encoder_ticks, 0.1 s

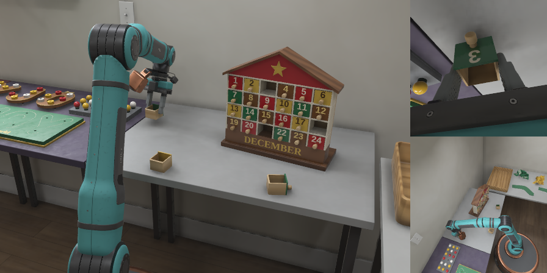R joints -23 20 90 7 88 -160, 705 305 57, -34 -1 -94, 3 -100 0, 51. Base. Camera -514 -685 671, 77 47 -43, 52 -85 1
1785,2279,3075,2128,3044,228,51,0,0,2048

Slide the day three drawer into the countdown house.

1830,2219,3153,2170,2998,361,47,0,0,2048
